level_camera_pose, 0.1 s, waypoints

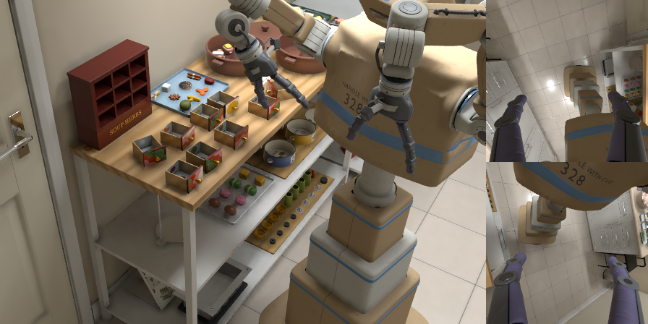R 128 794 1231, 56 83 -7, 59 -46 -66, 126, tips 0 -74 146, 0 74 147. L 309 740 981, 0 100 0, -69 0 72, 126, tips 0 75 146, 0 -74 147. Base. Camera 1158, 2 62 78, 100 -4 0
R532699558556583493559454434126t500500500i500500500 L577685495500600500431500572126t500500500i500500500 B500500500

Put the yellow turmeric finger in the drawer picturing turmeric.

R521706564581552472524429434126
